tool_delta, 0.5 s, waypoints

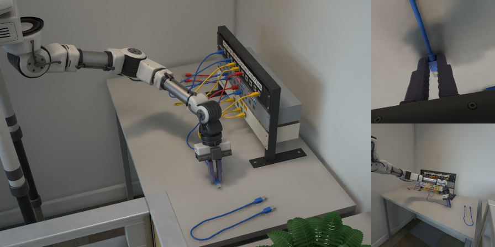R 56 1091 1213, 8 94 -34, 96 1 26, 12. Base. Camera 1111, -2 58 81, 100 4 0

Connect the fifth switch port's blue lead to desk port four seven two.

R503512510499500500488 B500500500
